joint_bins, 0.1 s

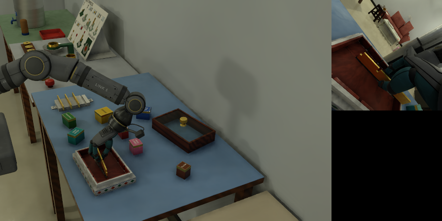R joints 12 60 -22 61 3 102 145, 420 -206 39, -10 11 -99, -100 -3 10, 0, tips 14 32 103, 20 45 105, 5 44 104. Torso joints 500. Base. Camera 153 -1139 771, 41 76 -50, 89 -46 3

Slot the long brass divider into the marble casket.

126 128 127 129 125 128 127 2 128 128 128 128 128 128 128 128 128 128 128 128 128
